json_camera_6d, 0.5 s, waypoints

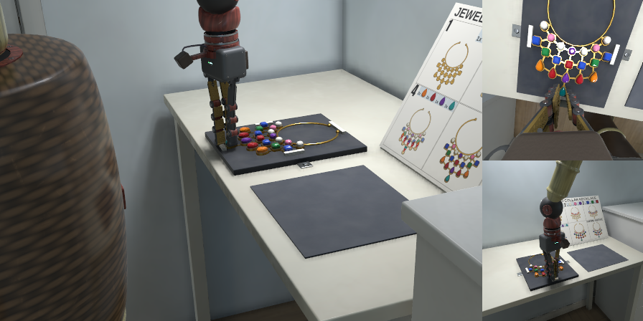R -25 -51 1211, 6 92 40, 51 31 -80, 12. Camera 1246, -6 -92 -39
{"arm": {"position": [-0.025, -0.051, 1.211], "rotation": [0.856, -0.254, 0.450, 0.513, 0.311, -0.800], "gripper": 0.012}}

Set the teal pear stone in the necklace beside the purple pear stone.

{"arm": {"position": [-0.025, -0.050, 1.211], "rotation": [0.856, -0.255, 0.449, 0.512, 0.310, -0.801], "gripper": 0.027}}
